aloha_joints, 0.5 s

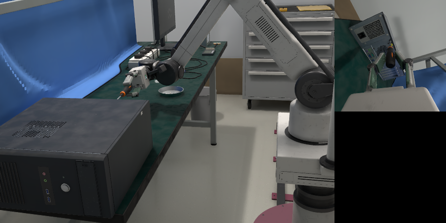R joints 11 41 142 90 103 11, 656 128 147, -4 100 0, 19 0 98, 27. Torso joints 111. Camera 163 1339 563, 26 -89 -37, -96 -26 -6
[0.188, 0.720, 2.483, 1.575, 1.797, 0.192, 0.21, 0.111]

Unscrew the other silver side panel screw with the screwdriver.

[0.186, 0.720, 2.481, 1.573, 1.792, -1.040, 0.00, 0.111]
